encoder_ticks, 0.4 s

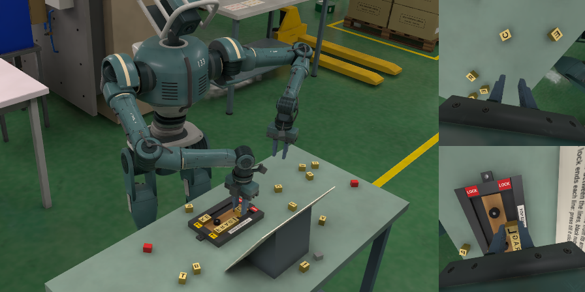R joints 66 5 -82 75 -114 88 141, 460 39 69, 0 1 -100, 95 30 0, 25. L joints 82 86 -105 133 73 -73 -6, 289 328 109, 0 -1 -100, -83 -56 1, 28. Torso joints 494. Base. Camera 1587 -788 1163, -72 46 -52, 51 86 6
2793,2104,1112,2899,746,3048,3652,25,2979,3026,850,3566,2882,1216,1983,28,494,0,0,2048

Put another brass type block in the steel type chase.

2778,2094,1105,2879,732,3031,3670,17,2979,3027,850,3566,2882,1216,1982,28,494,0,0,2048
